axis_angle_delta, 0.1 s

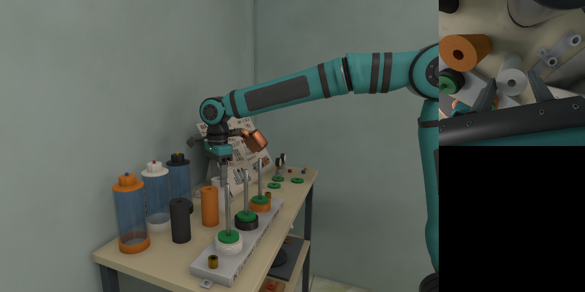R 685 180 108, 0 0 -100, 91 -41 0, 57. Camera 119 827 421, 64 -74 -23, -76 -65 -3

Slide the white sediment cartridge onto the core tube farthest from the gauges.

position: 0.0 0.0 0.0; gripper: 3.9
